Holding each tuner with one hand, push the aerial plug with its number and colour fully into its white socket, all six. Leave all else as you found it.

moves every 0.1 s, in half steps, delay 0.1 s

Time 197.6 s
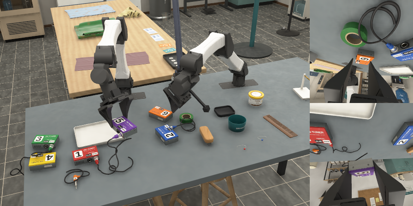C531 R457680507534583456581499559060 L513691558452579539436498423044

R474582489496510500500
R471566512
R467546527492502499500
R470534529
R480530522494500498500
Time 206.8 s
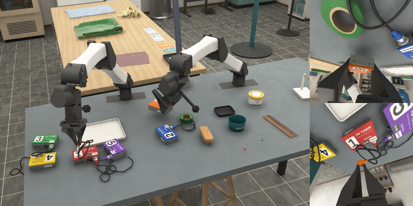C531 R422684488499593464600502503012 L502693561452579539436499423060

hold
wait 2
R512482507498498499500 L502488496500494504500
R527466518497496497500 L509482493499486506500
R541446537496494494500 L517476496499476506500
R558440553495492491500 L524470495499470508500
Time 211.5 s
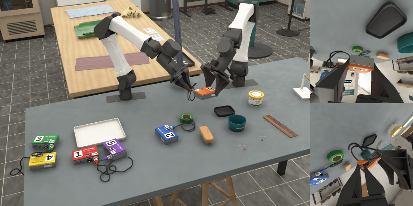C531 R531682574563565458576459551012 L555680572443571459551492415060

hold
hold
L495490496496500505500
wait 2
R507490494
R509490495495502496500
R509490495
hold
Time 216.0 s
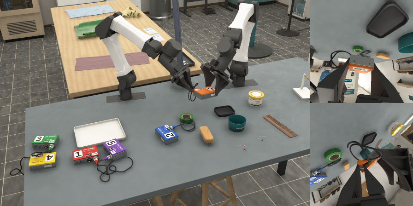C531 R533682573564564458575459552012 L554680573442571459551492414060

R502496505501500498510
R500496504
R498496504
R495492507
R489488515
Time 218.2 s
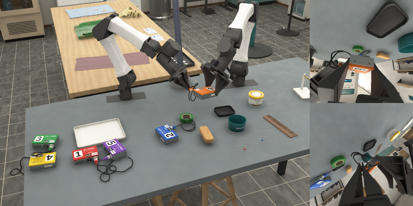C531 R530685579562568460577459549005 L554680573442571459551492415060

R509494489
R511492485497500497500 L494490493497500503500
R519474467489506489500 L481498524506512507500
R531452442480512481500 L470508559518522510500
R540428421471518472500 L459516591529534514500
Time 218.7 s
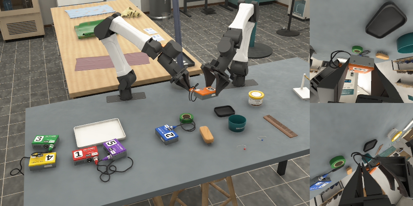C531 R531685578561568460577459549005 L554680573443571459551492415060

R548402399461526464500 L448520621540544517500
R554374375454534454500 L439522652553554523500
R562346350445540446500 L433520682564564528500
R566316330435546438500 L427518712577572533500
R570286312429554428500 L420514742590582539500
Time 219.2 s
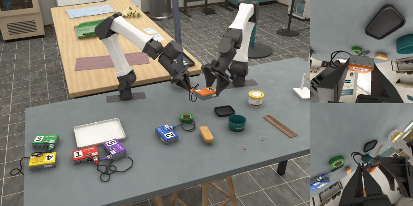C531 R533685576562568460577459549005 L554681574442572461550494414060

R568258301422560419500 L421510771602590541500
R566236291415564414500 L424506794612594544500
R565228286412564410500 L423504802616594545500
R564222284 L422500804
R564218284411566408500 L422498804615594547500
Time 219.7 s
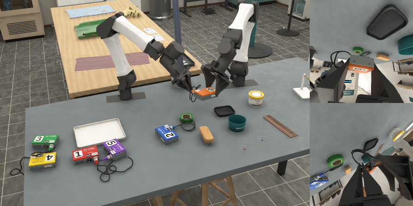C531 R534685574561567458578460549005 L553682575440572464548496412060

R563224288413566408500 L422498799613594546500
R565248304419560415500 L424502774601588543500
R500500500500500500500 L500500500500500500500
hold
hold
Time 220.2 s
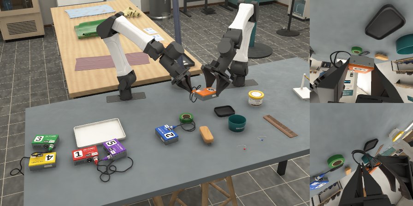C531 R531687577560572464577460549005 L556681571447572455554489417060

hold
hold
hold
hold
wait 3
R510490487495506496511 L486488507499508506500
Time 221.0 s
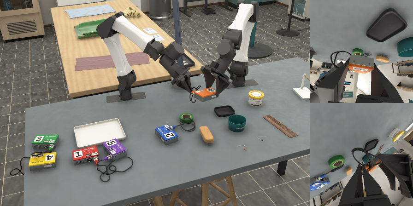C531 R532686576561570462577460550005 L555683574444573462551495414060

R507488488 L482484506497508507500
R499482493 L481482505497510507500
R487476505 L475480502499514508500
R465460516 L463468504499524506500
R447450521496502498500 L454458502500532504500
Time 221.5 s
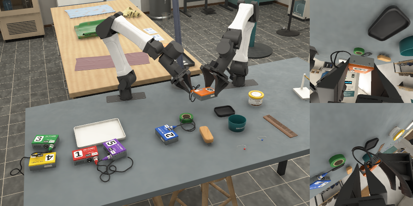C531 R531685576560569461578460549016 L553681574441572463549495413060

R435452505496504505500 L445458501502538501500
R427464477496506515500 L444468500503540499500
R415482455496510524500 L437474499503542499500
R408492441497512527500 L434478502504544502500
R403494443498510525500 L432482501503544503500
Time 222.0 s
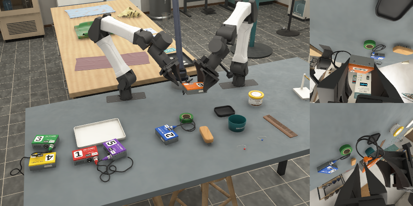C531 R516675575555572457581466548016 L541675574434574483521497402060

R401490447498508521500 L434486498501544503500
R400488455497506518500 L434488498501544503500
R400488464497504516500 L432488497501544503500
R399488472499504517500 L433490495501542503500
R398488478499504517500 L436494497501542503500
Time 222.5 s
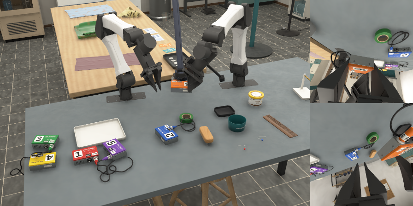C531 R492674562537579452589483542016 L527674574435575510486501401060

R400488484499504517500 L437500499501542503500
R406488490499504517500 L436508501501542503500
R424488496501504513500 L434524502501542503500
R444490498501502509500 L433544500502542501500
R470492500500500504500 L437562495502538501500
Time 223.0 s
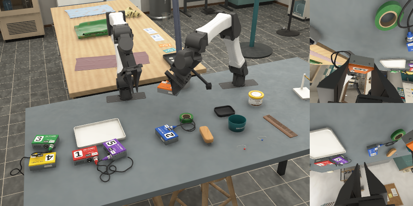C531 R469671558522584450593497537016 L513677574444576533453503412060

R489496500 L443572486501530503500
L452570475501518503500
L458562467
L470552474
L483544488
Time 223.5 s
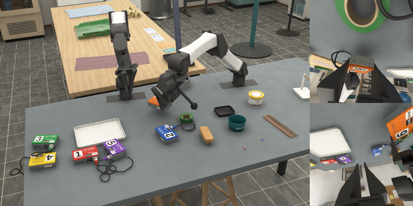C531 R465671558520584450593499537016 L501695568453577543435504424060

L494532498
L496522500
L497510501
hold
hold
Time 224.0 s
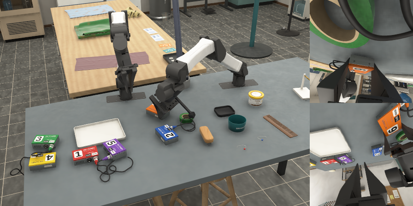C531 R465671558520584450593499537016 L499702566453577543435503424060

R502498501500498500540 L501510503503500499515
R502498501500498500540 L504510502503500497500
R500498500500500500540 L511496494
R501498498500500500524 L515476489500498500500
L526450481
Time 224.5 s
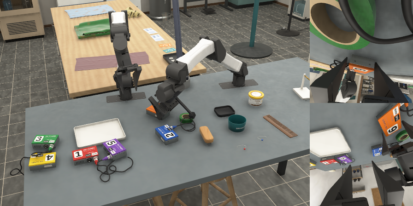C531 R465671558520585451593499537065 L500702566454577544435505424075

L534430476499496502500
L542416479499488502500
L546418489500482500500
L538430497500482500500
L527448498498484499500
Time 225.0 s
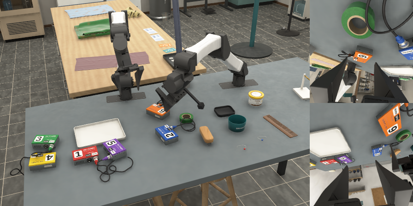C531 R465671558520585451593499537075 L509687562451577541441504419075

L517472501
hold
hold
L503496499
hold
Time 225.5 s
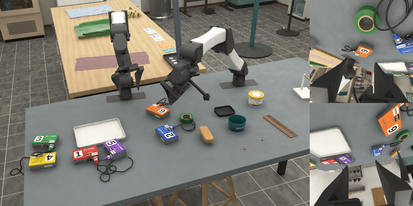C531 R465671558520585451593499537075 L512681562448577537446504416075

L503496499500498500500
hold
hold
hold
hold
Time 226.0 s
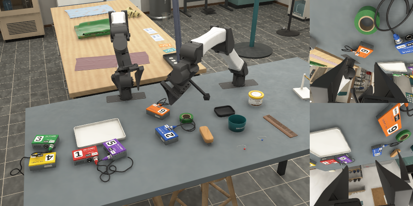C531 R465671558520585451593499537075 L512681562448577537447504415075

done
